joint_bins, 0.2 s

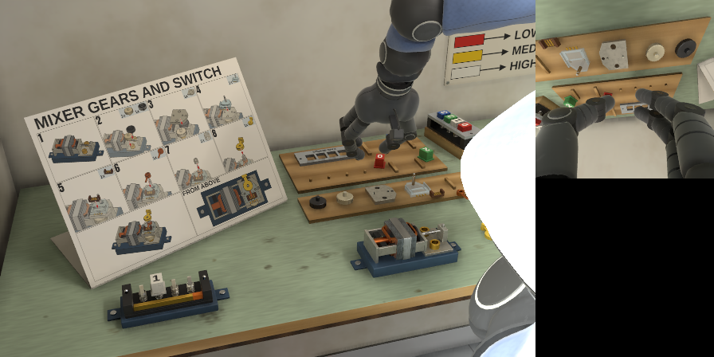R joints 40 136 -35 136 -70 3 93, 344 -744 109, 24 -43 -87, 93 36 7, 30, tips 0 -27 176, 15 25 178, -15 26 178. Torso joints 361. Base. Camera 184 333 662, 29 -82 -50, -95 -31 -5

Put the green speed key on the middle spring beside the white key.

131 129 115 105 124 148 136 51 128 128 128 128 128 128 128 128 128 128 128 128 128
